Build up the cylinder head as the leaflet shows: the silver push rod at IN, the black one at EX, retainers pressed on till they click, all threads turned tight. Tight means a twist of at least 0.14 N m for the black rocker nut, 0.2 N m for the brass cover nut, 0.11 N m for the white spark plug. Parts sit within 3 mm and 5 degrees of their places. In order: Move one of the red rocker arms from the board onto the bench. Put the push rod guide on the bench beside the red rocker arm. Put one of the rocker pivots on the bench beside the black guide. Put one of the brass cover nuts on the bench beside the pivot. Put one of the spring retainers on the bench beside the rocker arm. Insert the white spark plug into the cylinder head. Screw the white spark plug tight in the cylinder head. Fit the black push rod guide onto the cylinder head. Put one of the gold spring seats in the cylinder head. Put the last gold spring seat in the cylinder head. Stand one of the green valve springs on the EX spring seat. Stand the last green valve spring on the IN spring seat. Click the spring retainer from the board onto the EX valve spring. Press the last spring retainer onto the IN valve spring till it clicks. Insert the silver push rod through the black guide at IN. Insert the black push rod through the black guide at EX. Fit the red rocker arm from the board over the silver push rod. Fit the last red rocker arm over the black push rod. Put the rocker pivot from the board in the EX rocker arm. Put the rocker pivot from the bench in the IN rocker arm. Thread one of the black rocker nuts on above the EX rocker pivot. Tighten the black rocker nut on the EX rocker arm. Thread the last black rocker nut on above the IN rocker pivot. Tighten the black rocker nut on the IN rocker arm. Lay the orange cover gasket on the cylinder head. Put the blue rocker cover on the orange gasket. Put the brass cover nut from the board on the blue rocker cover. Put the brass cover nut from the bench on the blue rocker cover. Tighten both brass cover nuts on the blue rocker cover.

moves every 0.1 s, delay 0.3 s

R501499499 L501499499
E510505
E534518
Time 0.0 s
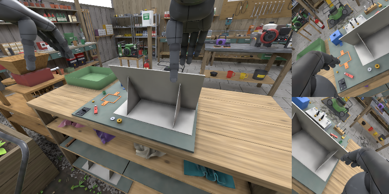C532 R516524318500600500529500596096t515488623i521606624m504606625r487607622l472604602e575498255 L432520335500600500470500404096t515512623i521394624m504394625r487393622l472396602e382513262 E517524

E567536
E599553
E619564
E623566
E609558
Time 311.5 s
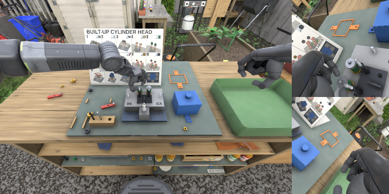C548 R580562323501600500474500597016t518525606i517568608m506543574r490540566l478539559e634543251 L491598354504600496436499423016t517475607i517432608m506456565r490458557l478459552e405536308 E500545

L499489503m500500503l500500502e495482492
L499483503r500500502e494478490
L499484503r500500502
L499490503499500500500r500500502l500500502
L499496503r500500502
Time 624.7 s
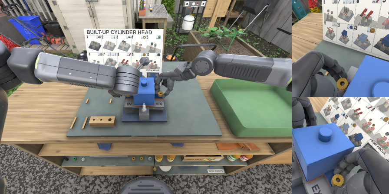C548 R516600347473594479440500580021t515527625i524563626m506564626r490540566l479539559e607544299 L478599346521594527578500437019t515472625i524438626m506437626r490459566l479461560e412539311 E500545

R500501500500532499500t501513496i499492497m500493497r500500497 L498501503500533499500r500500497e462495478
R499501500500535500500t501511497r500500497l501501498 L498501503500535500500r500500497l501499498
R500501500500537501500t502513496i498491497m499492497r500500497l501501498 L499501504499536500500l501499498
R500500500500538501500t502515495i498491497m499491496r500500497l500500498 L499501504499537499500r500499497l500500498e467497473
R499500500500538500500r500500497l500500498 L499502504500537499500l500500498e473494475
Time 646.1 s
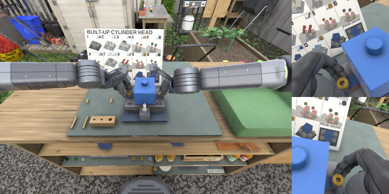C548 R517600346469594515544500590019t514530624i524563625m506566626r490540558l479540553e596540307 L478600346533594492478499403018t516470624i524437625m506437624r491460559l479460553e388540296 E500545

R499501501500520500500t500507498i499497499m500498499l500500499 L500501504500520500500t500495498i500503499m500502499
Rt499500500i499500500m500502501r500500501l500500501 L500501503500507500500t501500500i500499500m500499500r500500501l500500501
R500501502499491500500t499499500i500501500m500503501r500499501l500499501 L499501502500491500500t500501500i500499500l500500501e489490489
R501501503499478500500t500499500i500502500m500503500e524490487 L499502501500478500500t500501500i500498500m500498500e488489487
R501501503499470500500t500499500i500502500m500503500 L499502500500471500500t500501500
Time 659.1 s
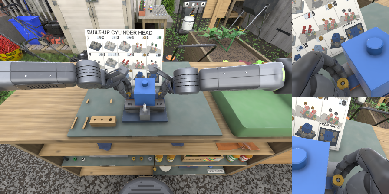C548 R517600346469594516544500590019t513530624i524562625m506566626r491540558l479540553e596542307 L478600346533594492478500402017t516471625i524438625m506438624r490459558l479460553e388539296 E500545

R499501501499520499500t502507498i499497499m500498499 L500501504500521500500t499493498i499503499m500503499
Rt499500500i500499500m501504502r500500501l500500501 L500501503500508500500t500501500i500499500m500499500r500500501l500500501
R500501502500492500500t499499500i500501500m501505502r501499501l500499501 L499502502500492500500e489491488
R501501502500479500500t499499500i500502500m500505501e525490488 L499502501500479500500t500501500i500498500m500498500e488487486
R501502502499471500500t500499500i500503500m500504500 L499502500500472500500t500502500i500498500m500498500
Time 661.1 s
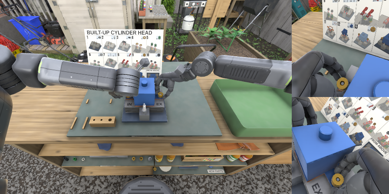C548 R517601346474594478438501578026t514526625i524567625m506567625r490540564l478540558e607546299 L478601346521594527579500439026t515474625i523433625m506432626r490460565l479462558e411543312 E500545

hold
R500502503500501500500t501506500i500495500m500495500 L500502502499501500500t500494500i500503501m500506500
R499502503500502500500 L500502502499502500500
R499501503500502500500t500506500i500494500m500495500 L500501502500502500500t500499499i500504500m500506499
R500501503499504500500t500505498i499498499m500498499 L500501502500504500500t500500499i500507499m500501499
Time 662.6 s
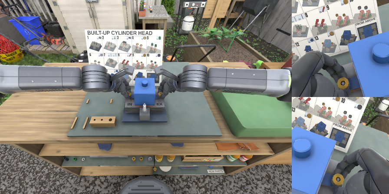C547 R517601346467594508525500597019t514530624i524563625m506565626r491540560l479540554e603550304 L478601347534594499497500400017t517471625i524437626m506439624r491460561l479460555e389543298 E500545

R500501501499506500500t501500500i500501501m500499500r500500501l500500501 L501502502500507500500t499500500i501500500m500499501r500500502l500500501
R501501502499490500500t501500500i500502500m499500499 L501502501499490500500t499501500i501498500m500499500
R501502503499477500500t501499499i500503499m499501499e526492484 L501502499499477500500t500502500i500498500m500498500
R501502504499465500500t500499499i500503499m500503499 L500502499500465500500t500502500i500497500m500498500
R500502504499456500500i500503500m500502500 L500501499500456500500t500503500i500497500m500498500e512506511
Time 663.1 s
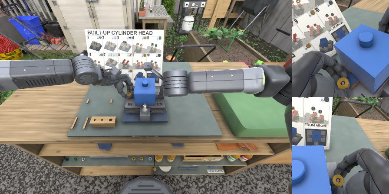C547 R517601346471594517550500587022t514528625i524564626m506566626r491540560l479540554e596551308 L478601347533594489470500405020t517472625i525436626m505438624r491460561l479460554e388542296 E500545

R499501504499455500500e533493473 L500501500500454500500
R498502504499457500500t500499500m500499500r500500501e523489479 L500501501501456500500m500500499
R497501504499461501500r500500502l500500502e515490485 L499501501501460501500
R497500505500464501500e511494489 L500501500500463501500m501501499e538491521
R498500505500466501500t501501500i500499500m500499500r499500505l500499505 L500501500500464500500t498496499i499502500m501498501r499500505l500501505e540486518
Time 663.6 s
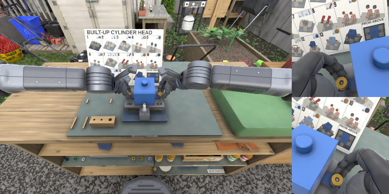C548 R517601346468594493481501598026t514527624i524568625m506568625r491540560l479540554e608548299 L478600346532594513540499408027t517475625i525433626m505433624r491460561l479460555e397543305 E500545

R498500505500477501500t501504500i500495500m500495500 L500500501500475500500t498492500i499506500m501502502
Lt499493500i499506500
R499501502501499500500t500501500i500495500m500495500 L499502502500499500500t500497500i500506500m500504501
R499501502501502500500t500501500i500499500m500499500 L499502502500503500500t500500499i500501500m500506500
R500502502500512500500t501508498i499497499m500497498r500501499l501501499 L499502502500512500500t501490498i499504499m500503499
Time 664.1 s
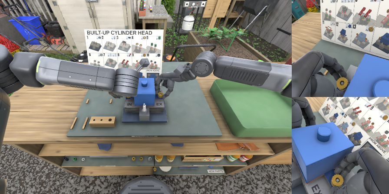C548 R516601347473594478439501579022t515528624i524564625m506564625r490540565l478539560e608550299 L478601346522594527578500438021t515471625i524436626m507434626r490460566l479461559e411542312 E500545

R501502501499524499500t502513496i499495498m500495497r500500497l501500497 L499502503500524500500t501483495i499507497m499504497r500500497l500500498
R500502499499532499500l501500497e510494490 L499502503500533500500t501481495i499508497m499505497l501500497e463493480
R499501499500537500500i499493498m500494498r500500497l501500497e507511495 L499502504499538500500r500500497
R500501500500541500500t502511498i499492498m500492498r500500497l501501497 L499502505499541500500t500481494i498509497m500506498r500500497l501499497
R499501500500545500500t502512497i499491497m500491497 L499502505500545499500t500480493i498510497r500500497e460499469
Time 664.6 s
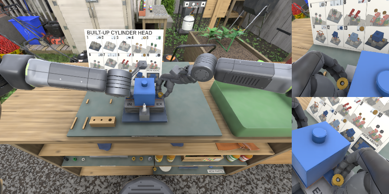C547 R517601346469594487465501594019t514530623i524564625m506564625r490540563l479539557e609548298 L478601346528594519556500417018t516470625i524438626m506437625r490460564l479461558e402542308 E500545

R498501500500545500500t502514496i498490497m500490496r500500497l500500498 L500502505500546499500t500479493r500500497l500500498
R498501500501541500500l500500498 L500502504500542499500r500499497l500500498
R499501500500535499500t503512497i499493498m499492497e470490519 L501502504500536499500t499484495i499508497m501503500r500500498e488487483
R500501501499521499500t503505499i500498499m499496498r500500501l501500500 L500501504500521499500t500494499i500503499m500502499r500500501l500499500
R501501501499506500500t502500500i501501500m499499499l500500501 L500501503500506500500t501501500i500499500m500501499l500500501
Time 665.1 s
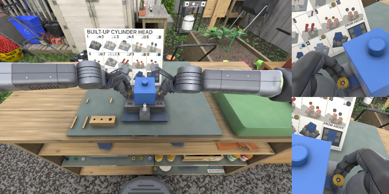C548 R517600346468594514539500592019t512530624i524562625m507565626r490540559l479540554e600552306 L478600346533594493482499402017t516470625i524438626m505437624r490460560l479460554e388542297 E500545

R501501502499490500500t501500500i500502500m500500499 L500502501500490500500t501501500i500498500m499500499
R500502503499477500500t501499500i500503500m500501500 L500502500499477501500t501501499i499498500m500499499
R500502504499465500500m500502500e535494476 L500502500499464501500t500502500i500498500m500498500e499507503
R500502504499457500500e537493472 L500501500500456500500t500503500i500497500m500498500
R499501504499455500500m500501500e533494473 L500500500501454500500
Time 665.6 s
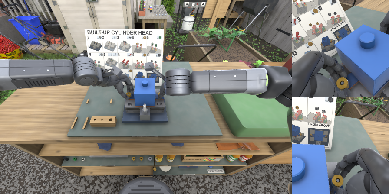C547 R517601346469594514541500591023t514527624i524564625m507566625r490540560l478540554e599551307 L478601346533594492480499402022t516472625i524435626m505435624r490460561l478460554e388540297 E500545

R498501504499457500500e525489478 L500500500501457500500m500500499
R498501505500461501500i500501500m500501500r500500502l501500502e515488485 L500501500500461500500m501500500r500500502l501500502
R497501505500463501500 L499503500500463501500t499500500m501500501
R497501505500465501500t501500500r500500502l500500502 L500502500499465501500m500500501r500500502l500500502e539488518
R498499505500476501500t501499500r500500502l500500502 L501501500499475501500t499499500m500500501r500500502l500500502
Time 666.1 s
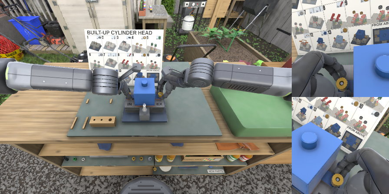C548 R517601346469594489469501595025t514527624i524566625m507567625r490540560l479540555e609548298 L478600346530594518553500415027t516475625i524433626m506433623r490460561l478460555e401542307 E500545

R499500503500489501500r500500502 Lr500500502l500501502
Rr500500502 Lr500500502l501501502
R499501503r500500502l500500501 L499501502500500500500r500500502
Rl500500501 Ll500500501
Ri499500500m500499500r500501502l500499502 Lt500497500i500502500
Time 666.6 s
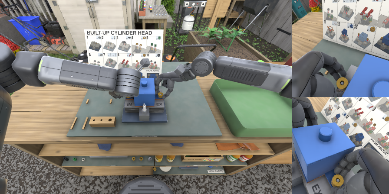C547 R516601347473594478438500578026t515526624i524567625m507568625r490540564l479540558e608551299 L478601346521594527579500439026t515474625i524432626m506433625r490460565l479461558e412541312 E500545

R501502503500501499500t500504500i499496500m500495500 Lt500493500i500506500m500504501
R501502503500502499500 L500502502499501499500
R500501503500502500500t500504500i500496500m500495500 L500502502499502499500t500499500i500506500m500505500
R499502503500502500500t501505499m499497499r500500499 L500503502500503500500t501490497i499504498m500504498
R500502502500511500500t502516495i499493498m499492496r500500497l501501498 L500503502500512500500t502479493i498509497m500508496r500499498l501499498
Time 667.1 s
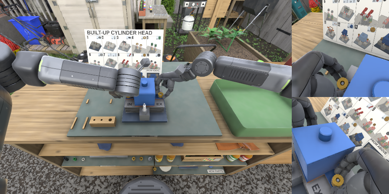C547 R517601347473594479439500579022t515528624i524565625m507565626r490541566l478539560e608550299 L478600346521594527579500438021t515472625i524436626m506435626r490460566l478461559e412541312 E500545

R501502501499523499500t503526490i498489496m499488494 L499502503500523500500t503469488i497512495m499512494r500500497e473490486
R500502499499532499500t503527490i498488496r500500497l501501497e509496491 L498502504500532499500i498514495m499513494r500500497l501500497
R499501500500537500500i498486495m499487495r500500497e507513495 L498502504499537499500i498514495r500500497l500500498
R500501500500542500500l500500498 L498502504499540500500r500500497l500500498
R499501501500546500500m500486494r500500497l500500498 L499501505500544500500t500471488m501510496r500500497l500500498e461497470
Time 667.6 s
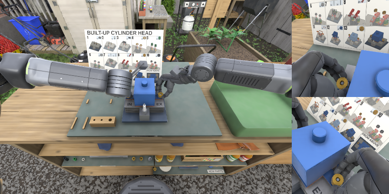C547 R517601346469594487464501593017t514531623i524564625m506564625r490541563l479540558e609549299 L478601346528594520557500418017t516470625i524438625m505437624r490460563l479460557e403541308 E500545

R499501501501547500500l500500498 L500502505500546499500
R499501501501542500500t507525491r500500497l500501498 L501502504500542499500t498471488m501508498r500499497l500499498
R500501501500537500500t508523492i497489496m499485494l500500498e467492520 L501501504500537499500t496473490i498512496m500507499r500500498l500500498e487487483
R501501501499524500500t506510497i499495498m499492497r500500499l501500500 L502500503500524499500t496488497i499506499m500502500r500500499l500500499
Rt503499500i500501500m499499499r500500502l500500501 L503501502t498500500i500501500m501499500r500501502l500501501
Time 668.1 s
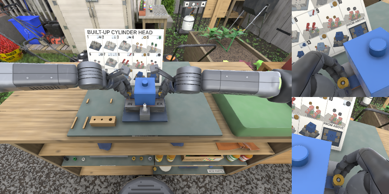C548 R517600346469594514540500592017t508532623i525562625m508566626r491541559l479540554e599553307 L478601347533594494484499401016t521470625i524437625m505440622r490460559l479460554e389541297 E500545

R502502502499493500500t504498501i500502500m499500499r500500502 L502501500500493500500t497501500i500500499m501497501r500500502
R501502503499479500500t503498500i500502500m499501499l500500501 L502501499500480500500t497501499i500499499m501496501
R501502504499467500500t503499500i500503500m500503500e534493478 L502501499500468500500t498502500i500499500m501495501e498506501
R500502504499457500500t502499500e541493471 L502501499500457499500t499503500i500498500m501495501
R500502504499454500500e537494471 L501501499501453499500
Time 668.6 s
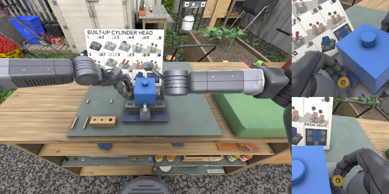C548 R517601346470594516546500589022t509528623i525564625m507566626r491540560l478540554e598552308 L478601346532594492477499403019t521472625i525435625m505439622r490460560l478461554e389539296 E500545

R499501504499456501500e527489476 L501501500501456499500t500501500m500498501
R498502505499459501500t501500500r500500502l500500501e519488482 L500501501500459499500
R497500505500462501500t502500501m499500500l500500502 L499501501500462500500
R497501505500465500500r500500502 L499501501501464501500m500501499e537491518
R497500505500473501500t504503501i499496501m499494500r499500504l500499504 L500501501501473501500t495493499i499505500m501502501r500500506l501500506
